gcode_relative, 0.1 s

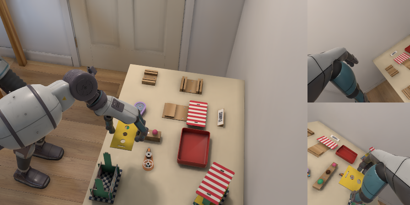R 700 -269 975, 1 0 -100, 100 8 1, 69, tips 22 13 153, 30 102 155, 6 102 155. L 706 332 1263, 0 0 -100, -100 0 0, 119, tips 22 14 152, 30 -130 154, 6 -130 154. Base. Camera 940 -887 1885, -15 64 -76, 97 25 2

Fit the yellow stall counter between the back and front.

T1 G91 G1 X-7.8 Y-21.7 Z2.8 A0.0 B0.0 C0.0 S54.1
T1 M100 (thumb) -0.9 -0.7 0.1
